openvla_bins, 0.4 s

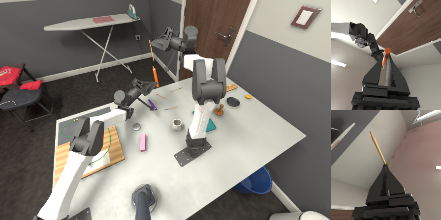R -66 -337 656, -91 -41 8, -25 38 -89, 3. L -57 -147 721, 71 -71 -1, -33 -35 88, 14. Camera 642, 0 -65 -76

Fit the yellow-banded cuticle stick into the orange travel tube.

123 136 121 130 113 120 0 128 128 128 128 128 128 33
